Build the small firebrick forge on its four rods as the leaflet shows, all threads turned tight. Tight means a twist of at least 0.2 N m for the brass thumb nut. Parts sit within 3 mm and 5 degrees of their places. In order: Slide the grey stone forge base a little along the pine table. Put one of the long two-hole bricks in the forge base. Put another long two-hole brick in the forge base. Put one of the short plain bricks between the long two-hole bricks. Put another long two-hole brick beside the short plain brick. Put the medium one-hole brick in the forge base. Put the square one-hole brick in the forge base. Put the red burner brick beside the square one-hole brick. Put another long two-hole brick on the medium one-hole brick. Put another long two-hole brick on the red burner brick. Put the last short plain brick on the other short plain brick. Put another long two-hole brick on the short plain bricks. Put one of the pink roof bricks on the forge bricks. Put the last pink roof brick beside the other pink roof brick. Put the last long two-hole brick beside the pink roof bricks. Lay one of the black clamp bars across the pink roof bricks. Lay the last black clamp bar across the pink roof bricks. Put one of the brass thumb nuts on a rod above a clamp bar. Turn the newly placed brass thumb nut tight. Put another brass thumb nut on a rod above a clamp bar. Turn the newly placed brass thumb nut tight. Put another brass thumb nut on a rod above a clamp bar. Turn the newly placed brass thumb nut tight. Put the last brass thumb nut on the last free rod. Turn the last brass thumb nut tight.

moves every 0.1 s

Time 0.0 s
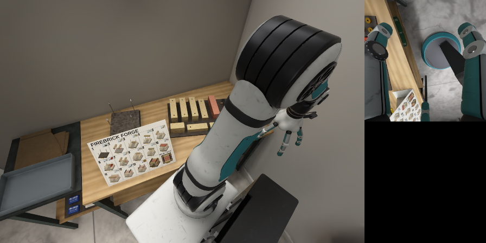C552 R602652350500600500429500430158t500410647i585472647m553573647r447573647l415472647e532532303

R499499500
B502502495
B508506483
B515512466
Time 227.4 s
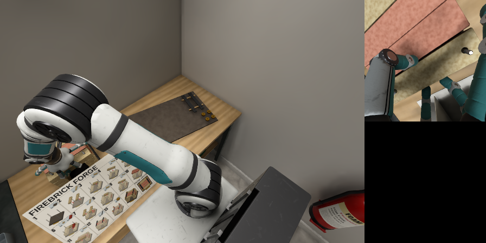C552 R363683331478595523566532432054t500467646i609464631m520530646r480530646l388464629e449553301

R500497501t500499501i504499498m503498500r497498501l499499500
R503488499t500503501m503499501r497500501
R506476498t500506501m502500501
R513465505500503500500t500504500m501500500r499500500
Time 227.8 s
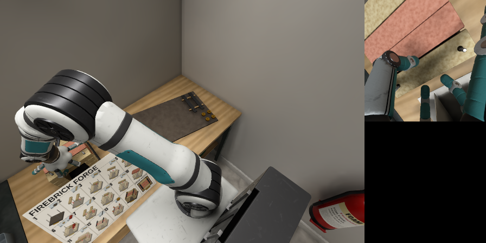C552 R365677331478595523566532432054t500470647i613463629m522530647r478530647l387463629e452550300

R520464514499506500500t500505500
R530480525498510499500t500503499m497497499r503497499
R537498533498513498500t500513494i496502504m492489496r508489495l502501502
R540508536498515498500t500501500i500501500m499498500r502497500l500501500
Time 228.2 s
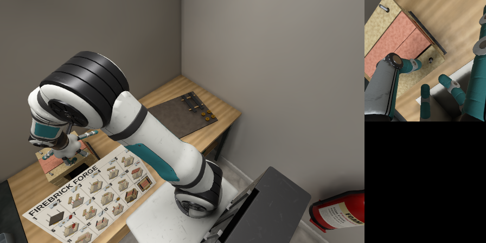C552 R377671342483596524555530422039t500479644i611464630m518525645r482525645l388463630e461544303

R541509536498515498500t500499502m499498501r502497501
R542509536498515498500i502499498m500499502r500500502l499500499
R541508536498515499500m498498501r502497501
R541509536498514499500m497496500r503496500
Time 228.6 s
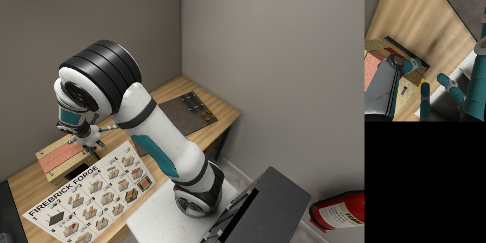C552 R395675357490597524537526411040t500475647i613463629m518524647r483524647l387464629e465543309

R541509536498514499500m497496500r503496500
R541509537498515499500t500508496i498501502m496494497r504494497l501500501
R542509537498515499500t500518491i495502505m491488493r509488493l506502505
R542509536498515499500t500499500i500501500m499499500r500500501l500499500
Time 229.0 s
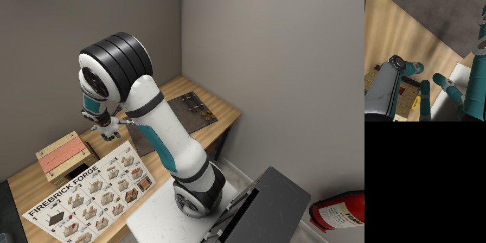C552 R412680373496598522517522404018t500486641i611464631m511515643r489515643l390464632e469543317

R541509536498515499500i501500499l499499499
R541508536498514499500i502499498m504505504r496506504l497499497
R541508537497514500500t500495502i504498496
R541509537497515500500i503499497
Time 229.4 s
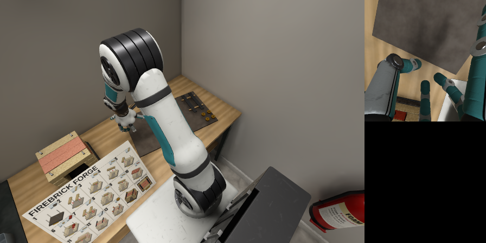C552 R427683386500598518498518402033t500476646i612464630m514520646r486520647l388463630e474545326

R541509537498515500500
R541509536498514500500
R541509536498514500500
R541509536498515500500
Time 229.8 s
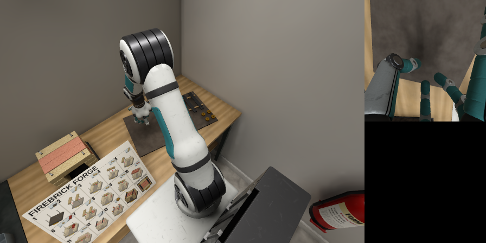C552 R445688402503599514477514404034t500475647i613464629m515520647r486520647l387463629e479549336

R541509536498515500500
R541509536498515501500
R541509536498514501500
R541509536499514501500
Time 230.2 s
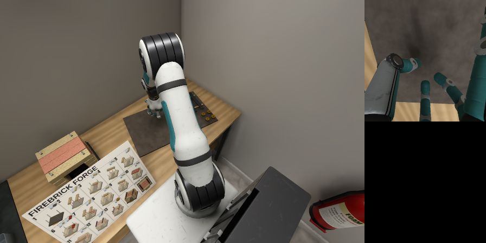C552 R464692419504600509454510412034t500475647i613464629m515520647r486520647l387463629e486555347

R541509536499515501500
R541508536498515501500
R541508536498514501500
R540509536499514501500
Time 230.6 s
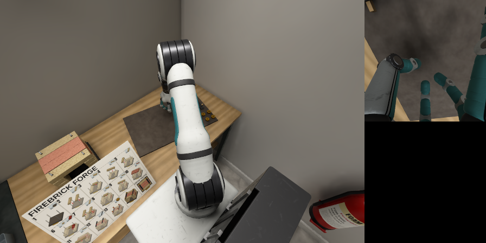C552 R481696435504600504436506424034t500475647i613464629m515520647r486520647l387463629e494564357

R540509535499515501500
R541509535499515502500
R541509536499515502500
R541509536499514502500
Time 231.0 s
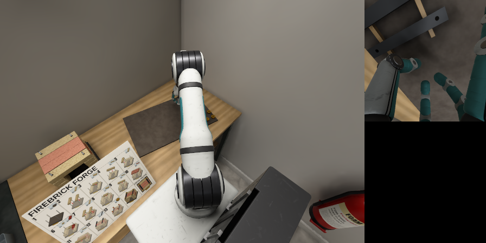C552 R499701450502600501420502440034t500475647i613464629m515520647r486520647l387463629e503577366

R538509533499514502500
R530511525499511501500
R520512516500507501500
R509508507
